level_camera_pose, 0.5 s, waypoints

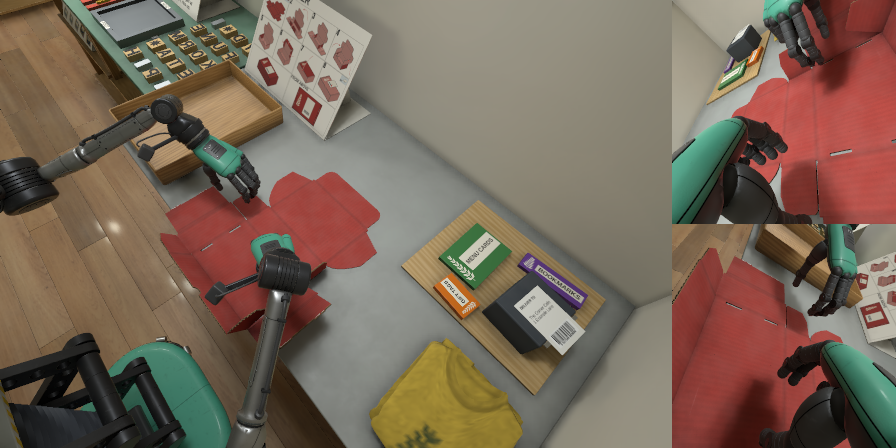R -111 662 290, -1 100 0, -38 0 93, 57, tips 16 13 124, 24 85 125, 6 85 125, -10 40 65, -21 39 59. L -217 668 496, 10 99 -6, -89 11 44, 70, tips 15 -4 125, 21 -89 125, 4 -89 125, -12 -90 122, -28 -92 108. Base. Camera 734, 4 85 52, 100 -4 0
R472665322499600500462500593057t500500500i500500500m500500500r500500500l500500500 L446667374510599494411511544070t500500500i500500500m500500500r500500500l500500500 B500500500

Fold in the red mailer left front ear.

R471678324499600500462499593060t499497500i500499500m500499500r500499501l500499501 Ll501500500
